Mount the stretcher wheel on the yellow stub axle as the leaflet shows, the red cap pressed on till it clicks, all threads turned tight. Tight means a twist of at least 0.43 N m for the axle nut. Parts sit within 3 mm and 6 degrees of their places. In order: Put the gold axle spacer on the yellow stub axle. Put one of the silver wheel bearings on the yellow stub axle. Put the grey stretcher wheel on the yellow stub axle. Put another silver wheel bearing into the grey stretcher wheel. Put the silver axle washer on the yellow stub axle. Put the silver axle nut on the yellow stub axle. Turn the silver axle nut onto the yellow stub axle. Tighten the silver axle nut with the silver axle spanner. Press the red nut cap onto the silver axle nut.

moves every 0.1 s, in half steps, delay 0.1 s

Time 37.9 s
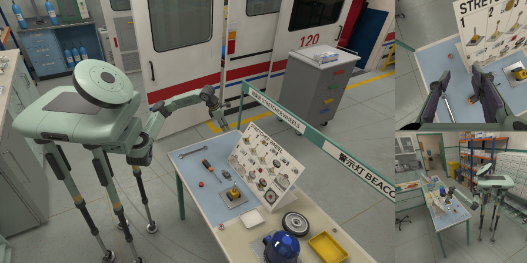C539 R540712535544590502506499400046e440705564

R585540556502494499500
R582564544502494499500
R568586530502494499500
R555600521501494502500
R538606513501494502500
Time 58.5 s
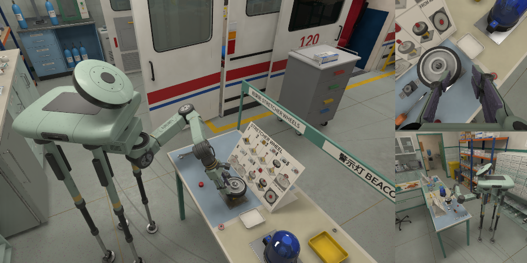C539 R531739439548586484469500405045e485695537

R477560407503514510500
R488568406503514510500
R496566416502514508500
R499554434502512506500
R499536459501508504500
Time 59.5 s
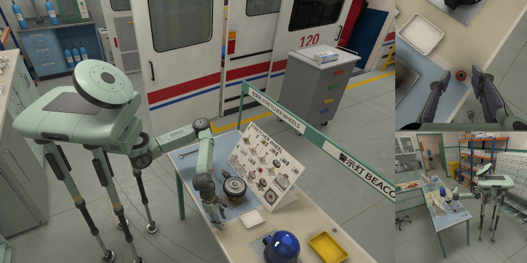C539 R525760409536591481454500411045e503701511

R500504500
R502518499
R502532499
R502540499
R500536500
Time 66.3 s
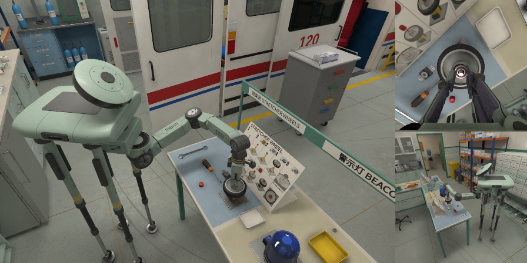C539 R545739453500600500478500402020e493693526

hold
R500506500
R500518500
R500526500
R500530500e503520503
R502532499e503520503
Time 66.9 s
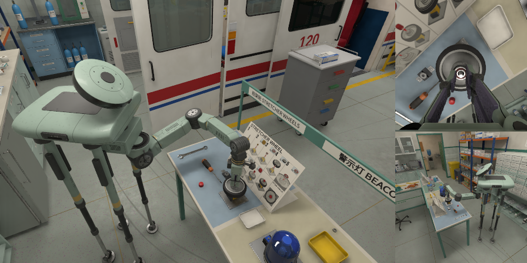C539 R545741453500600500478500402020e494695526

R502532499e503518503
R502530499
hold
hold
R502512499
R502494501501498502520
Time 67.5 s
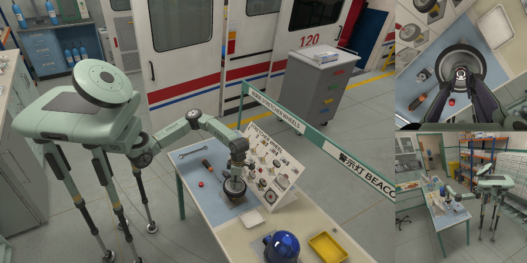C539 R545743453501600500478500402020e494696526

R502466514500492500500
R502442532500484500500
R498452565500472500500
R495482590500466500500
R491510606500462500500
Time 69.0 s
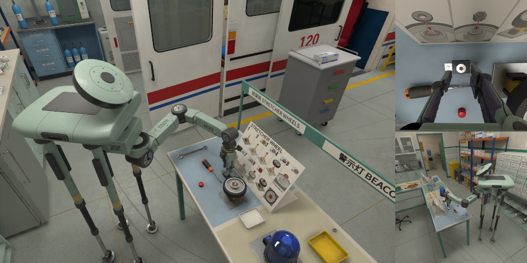C539 R539759492500600499544499410040e470703551

hold
R500516500
R499532498
R498540499
R498536501
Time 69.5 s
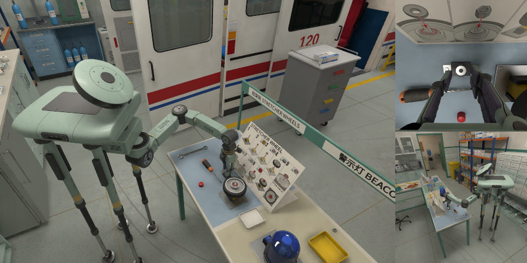C539 R539763492500600499544500410040e471705551

R500524500
R500512500
R500502500
hold
R500500500500500500483
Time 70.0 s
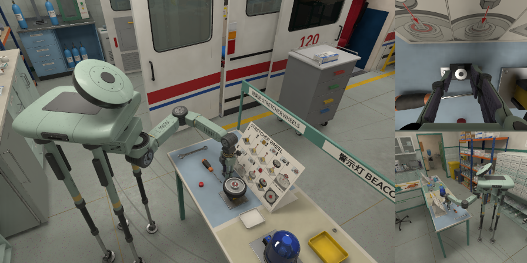C539 R539768492500600499544500410040e471707552

R500500500
hold
hold
hold
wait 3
R500480500
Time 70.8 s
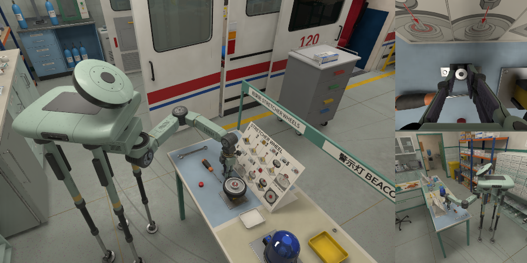C539 R539768492500600499544500410025e471707552

R501458496501502498500
R503432481505508488500
R503416458511512479500
R504408439513516470500
R506408428511518472500e518446473
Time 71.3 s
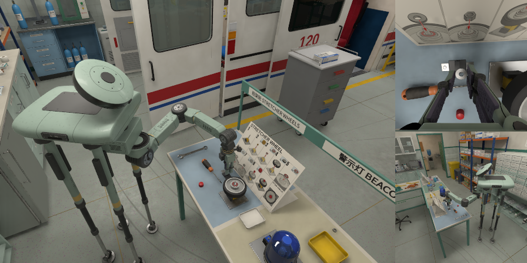C539 R539755488508600503539500408025e471700550

R508420419505518488500e539462459
R508432407498518507500e559468441
R508452397494518522500e573478425
R509470394491516529500e577492417
R509492415495512526500e564506429
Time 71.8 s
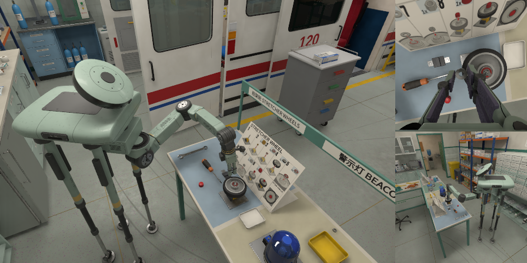C539 R541736466514599503524500403025e482689537

R506506443496508518500
R501508473
R500504492499502502500
hold
hold
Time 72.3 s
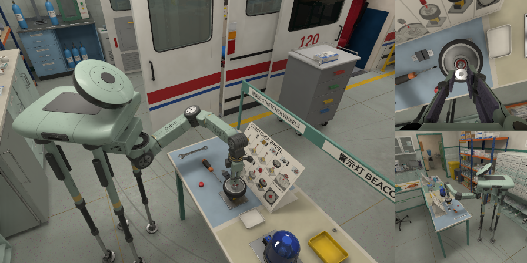C539 R542735453500600500518500402025e492690526

R507502502
R514504505
R516508504
R513510503
R506512500
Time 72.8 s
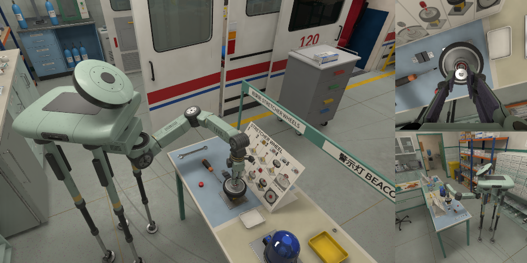C539 R544736453500600500517500402025e493691526

R502516499
R500518500
R500520500
R500518500
R500516500
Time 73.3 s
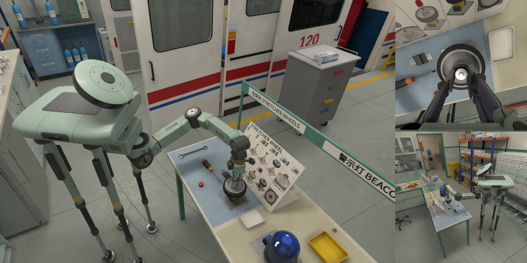C539 R545740453500600500517500402025e493693526

hold
R500504500500500500508
hold
hold
R500500500
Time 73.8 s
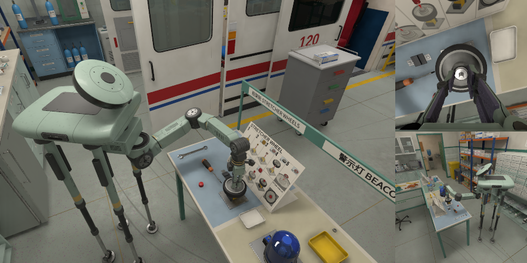C539 R545743453500600500517500402030e493694526

hold
hold
R500484500499500498500
R503466497501500496497
R516452483502502485500
R534450464505506472500
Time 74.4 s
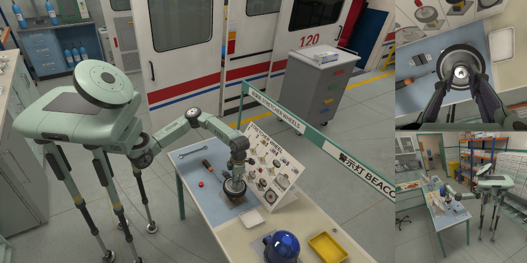C539 R545739453501600500517500402032e493692526

R546460446505508465500
R553472436505506464500
R556486431505506464500
R556498429504508462500e528506455
R552510432505508464500e532528458
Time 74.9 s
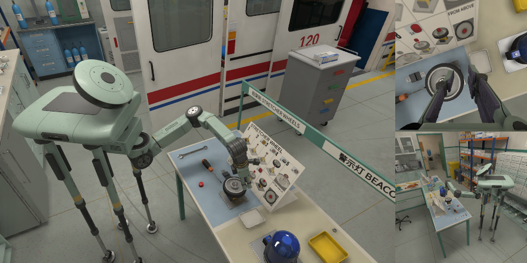C539 R557730440529596503512500401030e496684516

R549516435503506464500e529528461
R536516449501504473500
R522512467501504481500
R512508482
hold
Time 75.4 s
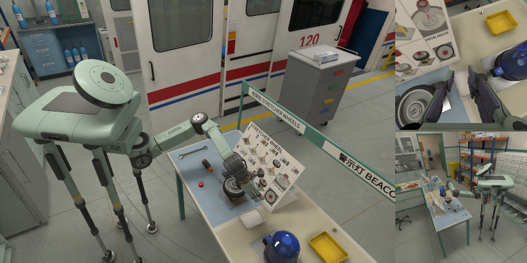C539 R567733425553585504507500400030e502689507

R500502500499500498500
hold
hold
hold
B500499501
B501496502
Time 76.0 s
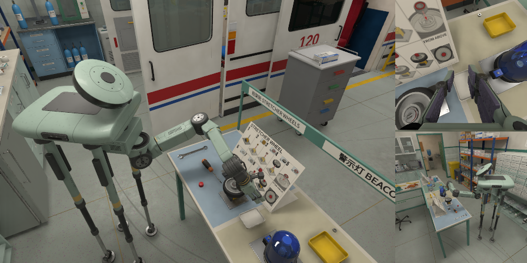C539 R568734425555584504507500400030e502689506

B502492504
B503489507
B504486509
B505484510
B506480512
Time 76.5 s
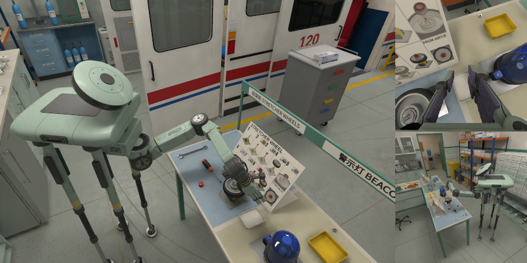C539 R569734424555584505509500400030e502689505

B507477513
B507475515
B508472517
B509470519
B510467520
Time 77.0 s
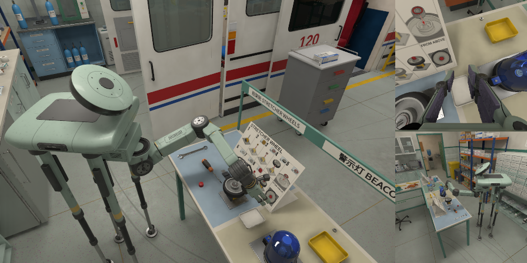C539 R574734422554584508513500401030e503689499

B510465521
B511463522
B511461523
B512459524
B513458525
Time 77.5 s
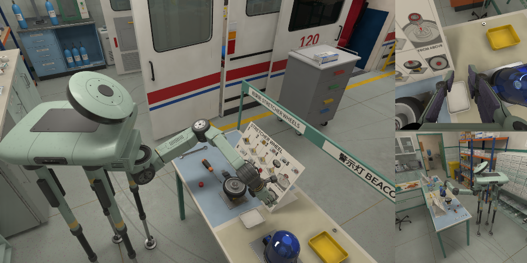C539 R581734419554584512521500402030e504689491

B513456527
B514455528
B513456527
B514455527
B514454528
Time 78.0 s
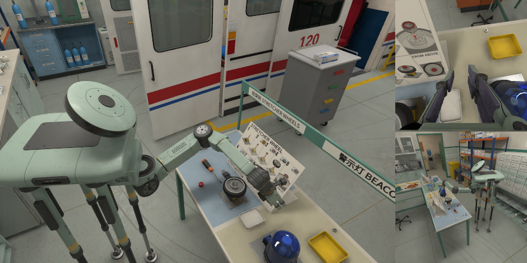C539 R590734417552584517530500405030e507689480

B514453528
B514452529
B514454528
B514453529
B514454528
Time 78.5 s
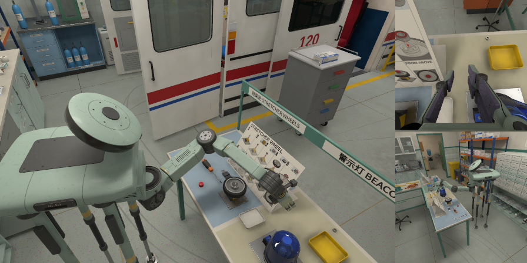C539 R600734415550584522540500408030e510689470

B514454528
B514455527
B513456527
B513457526
B512459524
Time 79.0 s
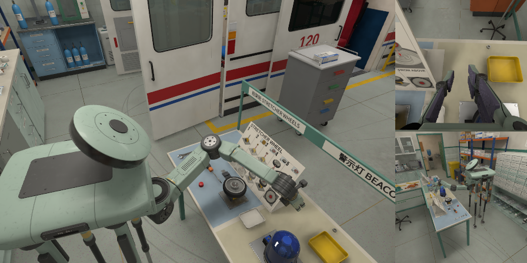C539 R610734415548584527549500413030e515689460

B512461523
B511464522
B510465522
B509467520
B509469519
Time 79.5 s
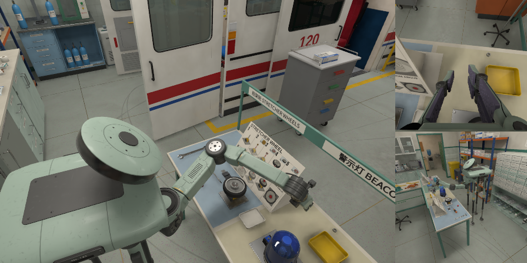C539 R619734415545584531556500417030e520689452

B509471517
B508474516
B507477514
B506480512
B505483510
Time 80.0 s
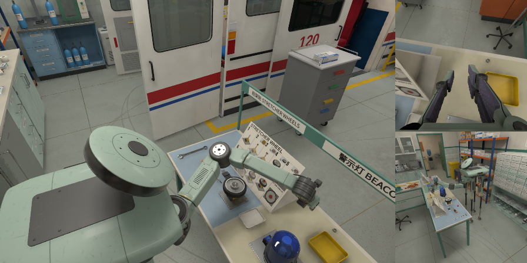C539 R625734415543584534561500421030e524689447

B504485509
B503488507
B502491505
B501495503
hold
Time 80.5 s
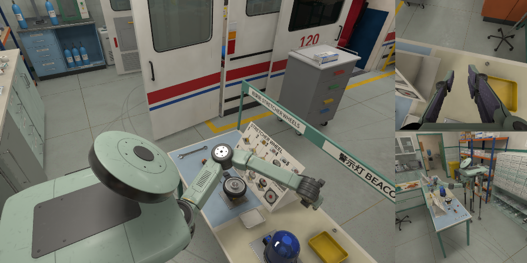C539 R627734416542584535564500423030e526689444

hold
hold
hold
R517506493499502502500
R536516488495502505500
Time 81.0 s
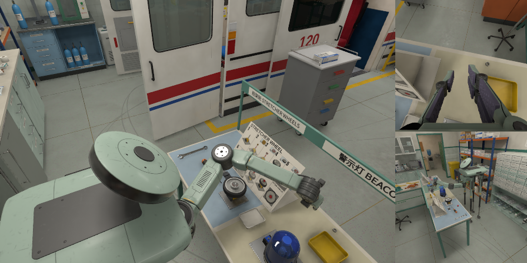C539 R628734416542584535564500423030e526689444

R559538480492504510500
R574560476489506513500
R582572472488508516500
R582574474488510516500
R584572472488510516500
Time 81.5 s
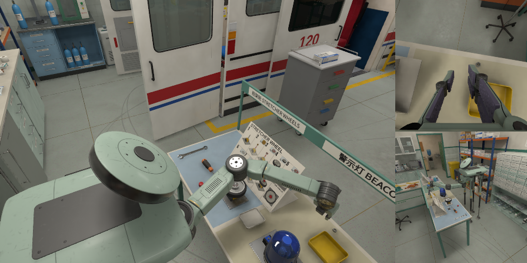C539 R645747410533591525560501420030e541697434

R580568475489508513500
R562554477492506510500
R544538486495504505500
R523516494
R508504498500500500500
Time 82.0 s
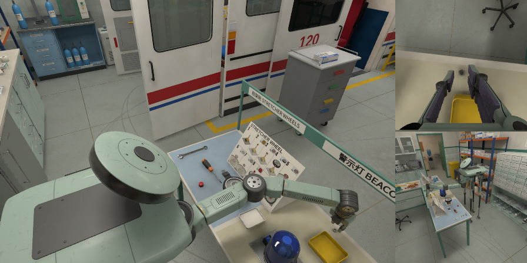C539 R661761405524596516555500417030e557707415

R500498500500500500500
R500498500
hold
R500504500
R501518502500498500500
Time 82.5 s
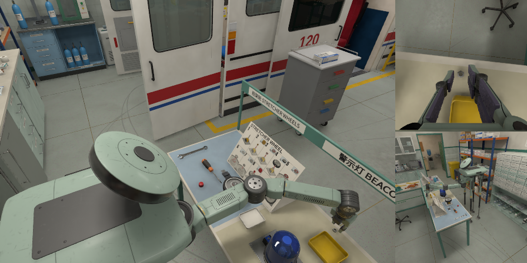C539 R661761405524596516555500416030e558708414

R501532504500496500500
R502540501
R502538499500498500500
R500524500
R501510502
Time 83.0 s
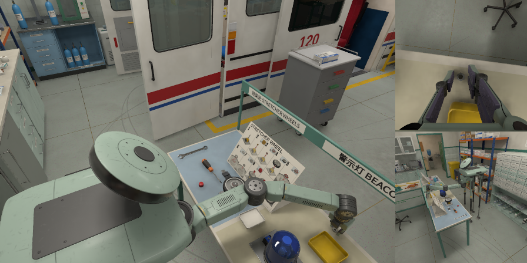C539 R662769405524596517557500418030e559711414

R500504500
R500504500500500500482
hold
hold
R499504502
hold
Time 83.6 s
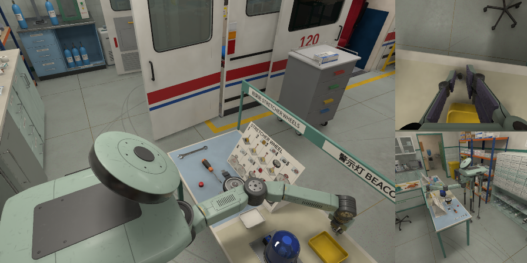C539 R662769405524596516557500418018e559712414

hold
hold
R501504502500500500495
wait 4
R501484502
R496464501
R474444505502498499500
